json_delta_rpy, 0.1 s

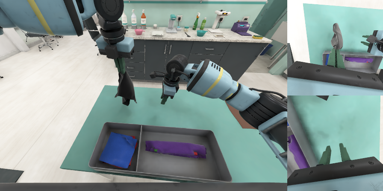R 550 -106 933, 2 13 -99, 99 -11 1, 28. L 543 89 1121, 11 -2 -99, -25 -97 -1, 2. Base. Head 0 46. Camera 179 0 1347, 70 0 -72, 0 -100 0

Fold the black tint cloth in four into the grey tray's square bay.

{"left": {"position": {"x": -0.6, "y": 0.4, "z": 0.0}, "rotation": {"roll": -0.2, "pitch": 0.0, "yaw": 1.9}, "grip": 0.03}}
